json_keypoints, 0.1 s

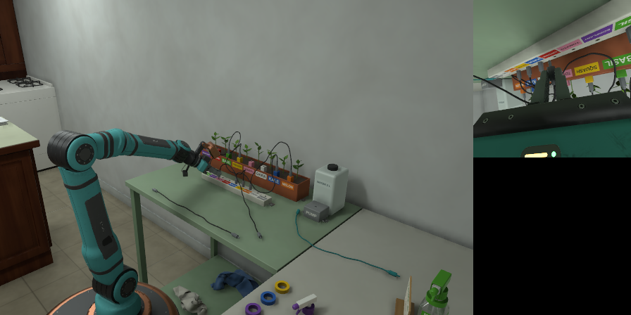R 631 102 84, 77 -24 -59, 29 96 -1, 12. Base. Camera -296 -1232 816, 57 73 -37, 79 -61 1
{"arm": {"points": [539.0, 130.8, 155.0, 626.8, 87.1, 84.0, 636.0, 117.5, 83.8]}, "base": [0.0, 0.0, 0.000]}

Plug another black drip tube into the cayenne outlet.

{"arm": {"points": [553.7, 121.5, 135.7, 652.6, 89.9, 74.7, 656.9, 109.7, 74.8]}}
